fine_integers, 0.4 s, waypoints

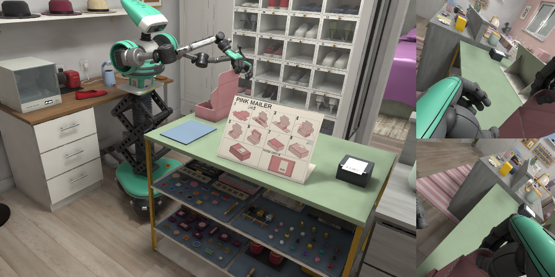R 645 85 1121, 10 0 -100, 100 -1 10, 2, tips 15 38 124, 19 57 125, 3 55 124, -13 52 121, -27 53 109. L 633 206 1076, -3 -90 -43, -100 5 -2, 35, tips 15 -23 124, 21 -72 125, 4 -73 125, -12 -71 122, -27 -74 109. Base. Camera 1365 -1676 1594, -41 80 -44, 88 47 3
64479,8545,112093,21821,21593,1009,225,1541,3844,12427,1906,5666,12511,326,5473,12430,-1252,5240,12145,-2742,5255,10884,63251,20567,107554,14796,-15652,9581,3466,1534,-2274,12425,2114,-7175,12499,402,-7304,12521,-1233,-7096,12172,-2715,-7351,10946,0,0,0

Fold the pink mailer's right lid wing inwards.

63760,5405,116152,22624,21920,2203,4200,1538,1518,12428,2054,7931,12509,427,7444,12451,-1251,7673,12139,-2844,7747,10986,63018,19886,111702,15739,-17572,8248,1812,1545,-2455,12387,2112,-6944,12491,406,-6887,12519,-1235,-6947,12176,-2716,-7298,10950,-6,4,1
